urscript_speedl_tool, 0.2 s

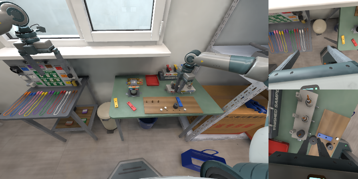R 345 497 508, -1 100 0, 19 0 -98, 35. L -460 296 437, 0 100 0, 99 0 12, 128. Base. Camera 589, 0 71 71, 100 0 0

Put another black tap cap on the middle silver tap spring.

speedl(in_tool([0.123, -0.044, -0.071, -0.02, 0.00, -1.70]), a=5) # right
rq_move(196) # right
speedl(in_tool([0.000, 0.000, 0.000, 0.00, 0.00, 0.00]), a=5) # left
rq_move(0) # left
set_base([0.000, 0.000, 0.00])
